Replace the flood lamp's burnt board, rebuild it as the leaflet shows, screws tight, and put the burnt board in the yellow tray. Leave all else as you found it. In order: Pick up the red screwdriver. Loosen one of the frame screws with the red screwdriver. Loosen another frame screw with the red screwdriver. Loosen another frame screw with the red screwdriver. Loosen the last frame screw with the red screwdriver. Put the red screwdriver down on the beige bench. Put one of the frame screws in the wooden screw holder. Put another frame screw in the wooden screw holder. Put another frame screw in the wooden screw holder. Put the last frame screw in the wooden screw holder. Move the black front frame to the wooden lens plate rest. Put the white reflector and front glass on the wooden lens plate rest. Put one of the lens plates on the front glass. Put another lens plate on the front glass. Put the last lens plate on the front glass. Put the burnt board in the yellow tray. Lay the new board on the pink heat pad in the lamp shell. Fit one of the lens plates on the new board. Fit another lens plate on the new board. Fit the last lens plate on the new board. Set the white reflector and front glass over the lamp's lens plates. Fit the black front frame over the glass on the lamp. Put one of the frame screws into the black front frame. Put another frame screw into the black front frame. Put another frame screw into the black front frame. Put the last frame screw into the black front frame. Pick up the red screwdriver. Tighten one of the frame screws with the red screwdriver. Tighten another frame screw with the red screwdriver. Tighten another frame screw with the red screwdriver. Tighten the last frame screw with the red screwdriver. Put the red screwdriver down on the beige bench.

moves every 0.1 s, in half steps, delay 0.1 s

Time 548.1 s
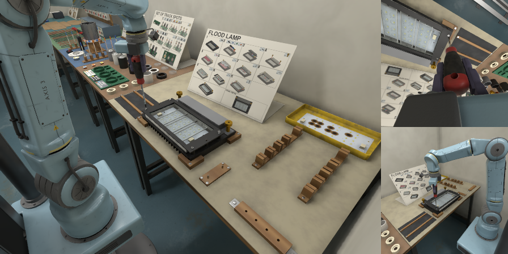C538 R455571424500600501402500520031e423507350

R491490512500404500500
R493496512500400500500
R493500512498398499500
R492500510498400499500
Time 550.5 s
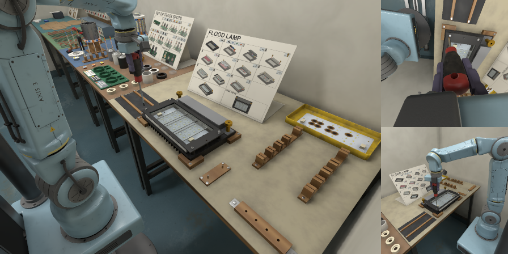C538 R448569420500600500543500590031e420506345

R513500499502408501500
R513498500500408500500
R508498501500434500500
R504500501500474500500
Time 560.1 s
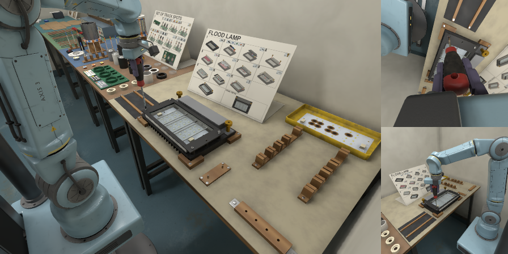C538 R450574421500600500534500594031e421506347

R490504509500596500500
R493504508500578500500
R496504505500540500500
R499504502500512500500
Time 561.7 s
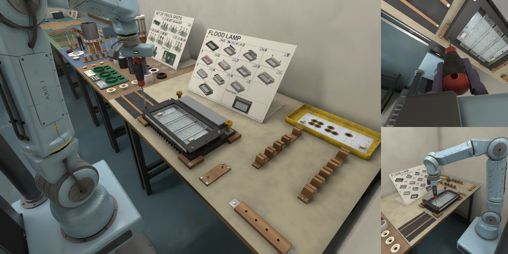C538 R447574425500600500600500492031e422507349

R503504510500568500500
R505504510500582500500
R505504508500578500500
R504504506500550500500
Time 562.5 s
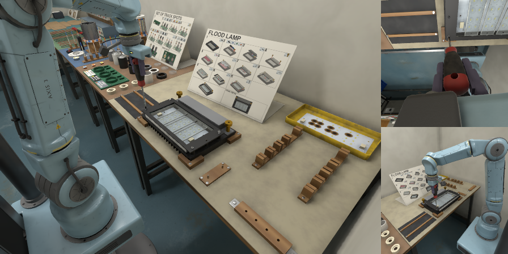C538 R448574427500600500576500435031e423507351

R509504505500572500500
R511504506500584500500
R511504504500578500500
R508504503500548500500
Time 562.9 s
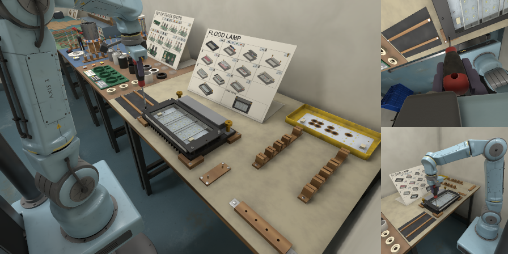C538 R449574428500600500543500410031e424507353

R502504501500520500500
R500504500
hold
R502504501500508500500
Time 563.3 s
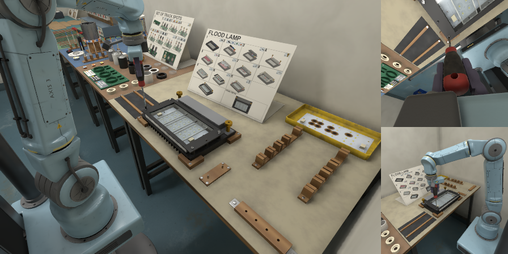C538 R450574428500600500523500403031e424507353

R504504500500536500500
R509504499500566500500
R511504498500582500500
R511504498500578500500
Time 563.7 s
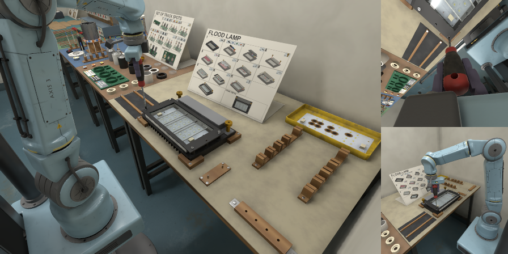C538 R451574428500600500497500400031e424507353

R507504498500550500500
hold
hold
R500504500500502500500
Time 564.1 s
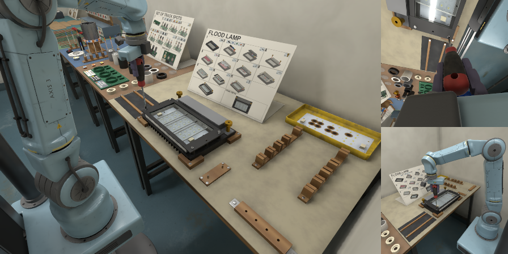C538 R453574428500600500461500408031e425507353

R500504500500508500500
R503504497500536500500
R508504495500568500500
R509504493500582500500
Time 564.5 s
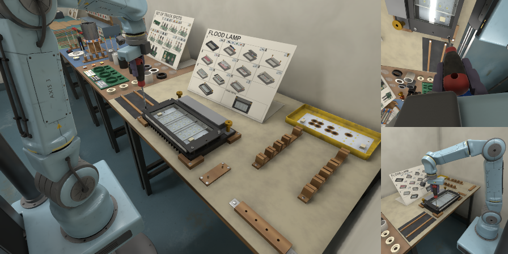C538 R453574428500600500451500413031e425507353

R507504494498578499500
R504504495500550500500
R501504496500520500500
hold
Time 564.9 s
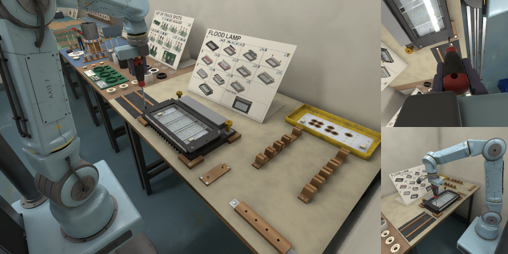C538 R454574426500600500415500447031e424507353

hold
R501504496498536499500
R503504492498572499500
R502504488500584500500
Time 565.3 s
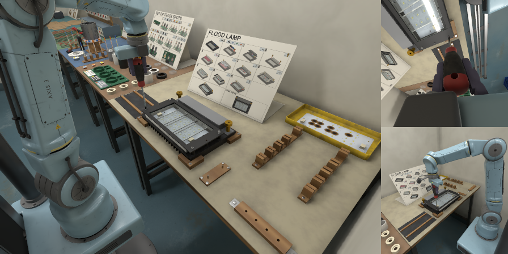C538 R455574426500600500410500457031e424507352

R502504490500580500500
R500504494500552500500
hold
hold
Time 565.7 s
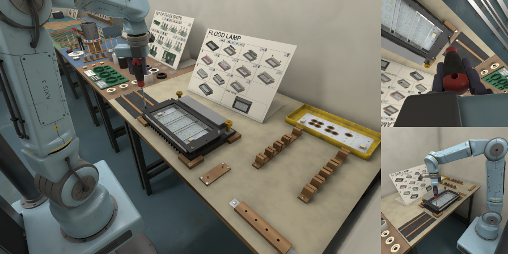C538 R455574424500600500400500506031e424507351

hold
R500504500500500500500
R499502502500494500500
R499494502498494499500
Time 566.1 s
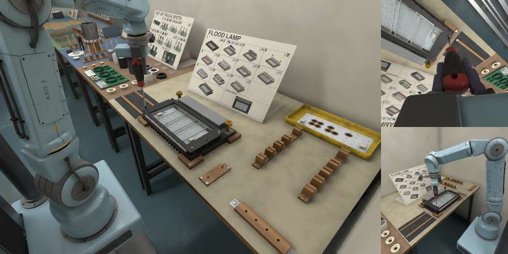C538 R455574424500600501400500506031e423507351

R502486501498492499500
R506476496500484500500
R514472490500472500500
R526476482500450500500
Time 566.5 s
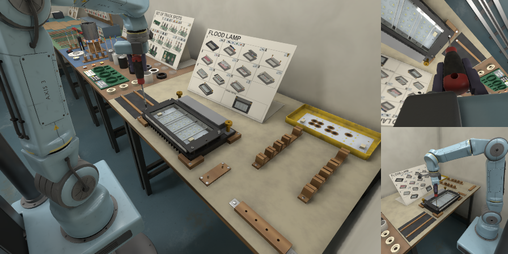C538 R456570423500600500400500495031e423507350

R536482477500430500500
R539488474499424502500
R540490472499422502500
R540492472500420500500
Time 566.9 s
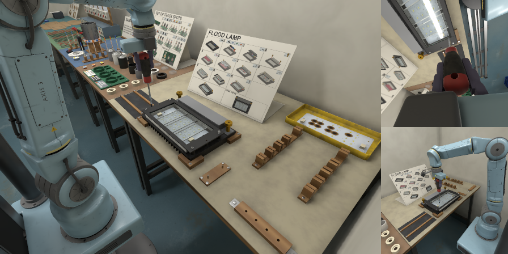C538 R464567418499600500416500446031e424507348

R540492472500420500500
R540494472498420499500
R540496472500420500500
R540496472500418500500
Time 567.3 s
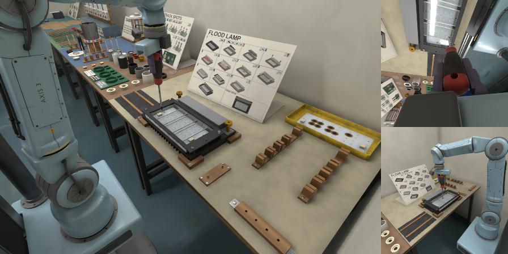C538 R472565412500600500462500407031e425507347

R542496473500418500500
R542496473500418500500
R541498470500418500500
R541498470501416498500
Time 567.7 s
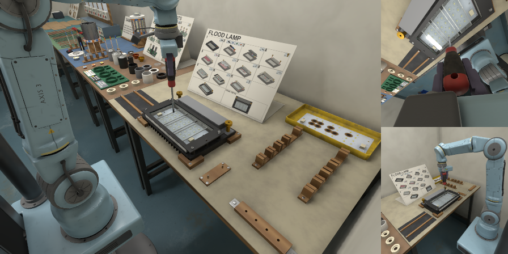C538 R482564406499600500523500403031e426507347

R540498472501418498500
R540498472498420499500
R541500470498418499500
R541500470500416500500
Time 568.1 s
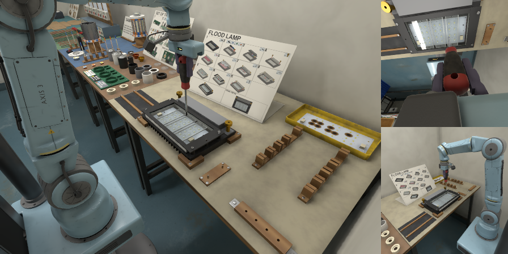C538 R491564400500600500576500435031e429507348

R540500472500418500500
R542502473500420500500
R540502472500420500500
R540502472500418500500e516504510
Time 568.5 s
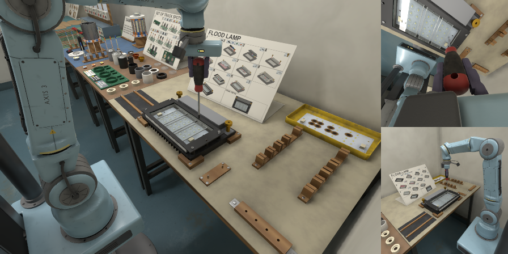C538 R500564394500600500600500492031e433508348

R541504470500416500500
R540506472500416500500
R541506470500418500500
R540510472500420500500
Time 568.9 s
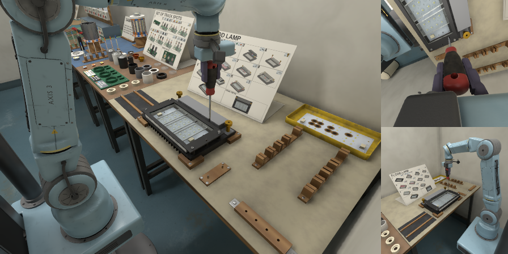C538 R509565387500600500585500553031e437509350

R534512476502432501500
R523514485502454501500
R514512492500474500500
R504506495
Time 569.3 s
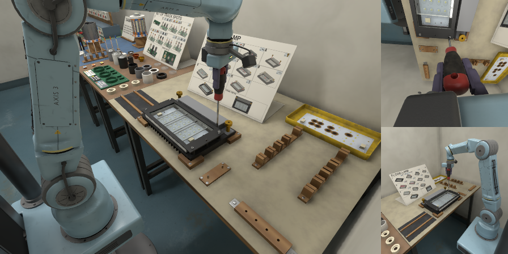C538 R515568383500600500555500584031e442510350

R500502500500498500500
hold
hold
R504506500
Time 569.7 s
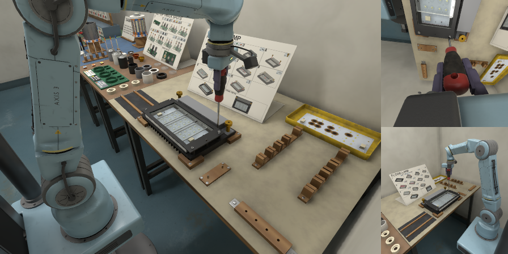C538 R516569383500600500552500585031e442510350

R509514499
R509516499
R504514500
R503512499
